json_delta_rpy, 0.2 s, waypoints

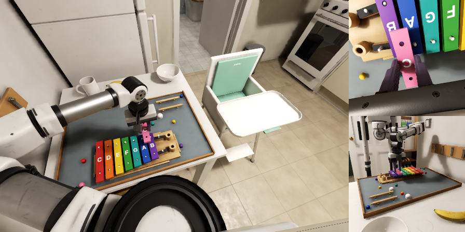R 613 64 105, 0 1 -100, -16 99 1, 27. Base. Camera 244 -11 646, 61 -9 -79, -14 -99 0

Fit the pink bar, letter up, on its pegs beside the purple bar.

{"arm": {"position": {"x": -37.5, "y": -43.0, "z": -1.0}, "rotation": {"roll": -0.1, "pitch": 0.3, "yaw": 0.0}, "grip": 0.00}, "base": {"forward": -0.5, "left": 0.0, "turn_left": 0.0}}
